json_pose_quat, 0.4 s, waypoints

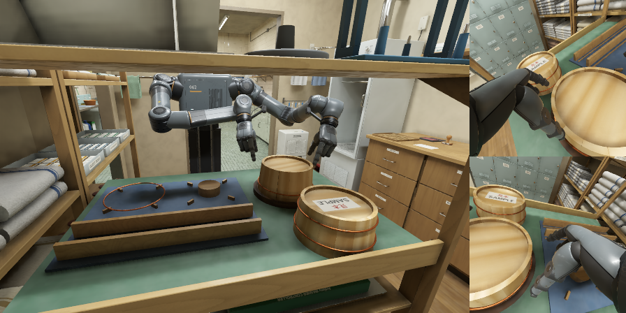R 500 152 962, 10 27 -96, 89 -46 -3, 67, tips 17 -12 122, 29 106 123, 6 36 72, -12 33 68. L 591 372 963, -11 -29 -95, -96 27 3, 65, tips 17 12 122, 29 -103 125, 6 -36 72, -12 -33 68. Base. Camera 1291 -103 1227, -93 21 -32, 21 98 1
{"right": {"position": [0.500, 0.152, 0.962], "rotation": [0.091, -0.846, -0.512, -0.117], "gripper": 0.067, "thumb": [0.017, -0.012, 0.122], "index": [0.029, 0.106, 0.123], "middle": [0.006, 0.036, 0.072], "ring": [-0.012, 0.033, 0.068]}, "left": {"position": [0.591, 0.372, 0.963], "rotation": [0.135, 0.597, -0.786, 0.085], "gripper": 0.065, "thumb": [0.017, 0.012, 0.122], "index": [0.029, -0.103, 0.125], "middle": [0.006, -0.036, 0.072], "ring": [-0.012, -0.033, 0.068]}, "base": [0.000, 0.000, 0.000]}

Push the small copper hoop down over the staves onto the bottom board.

{"right": {"position": [0.460, 0.037, 0.969], "rotation": [0.095, -0.842, -0.516, -0.121], "gripper": 0.068, "thumb": [0.017, -0.013, 0.122], "index": [0.029, 0.107, 0.124], "ring": [-0.013, 0.033, 0.068]}, "left": {"position": [0.585, 0.246, 0.971], "rotation": [0.138, 0.596, -0.786, 0.085], "thumb": [0.017, 0.011, 0.123], "index": [0.029, -0.105, 0.123], "ring": [-0.013, -0.033, 0.068]}, "base": [0.001, 0.000, 0.000]}
